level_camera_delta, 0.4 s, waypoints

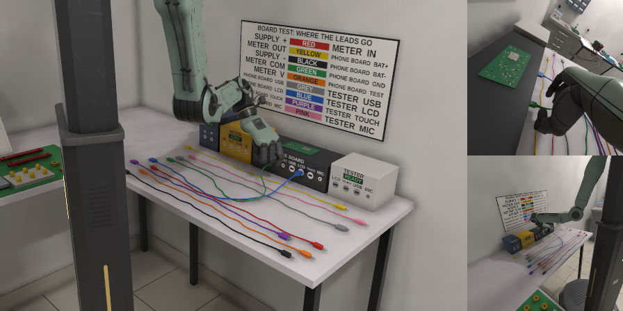R 129 589 1387, 10 99 7, 58 0 -81, 19, tips 23 30 130, 23 83 130, 8 52 87, -13 49 79. Base. Camera 643, 1 38 93, 100 -3 0

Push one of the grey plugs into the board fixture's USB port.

R540467418506531501501t500500499i500500500m500500502r500500500 B500500500
